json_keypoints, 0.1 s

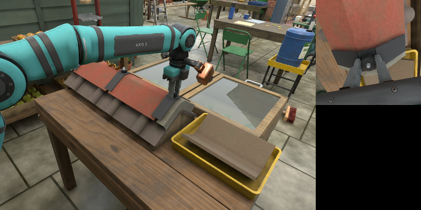R 844 -163 204, 0 0 -100, 100 -5 0, 29. Base. Camera 216 -544 618, 68 49 -55, 62 -78 6
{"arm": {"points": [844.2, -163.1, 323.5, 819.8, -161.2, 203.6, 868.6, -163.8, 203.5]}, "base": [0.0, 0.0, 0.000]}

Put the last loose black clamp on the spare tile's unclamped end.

{"arm": {"points": [844.1, -163.3, 319.1, 824.7, -161.9, 199.1, 863.6, -164.0, 199.1]}, "base": [0.0, 0.1, 0.000]}
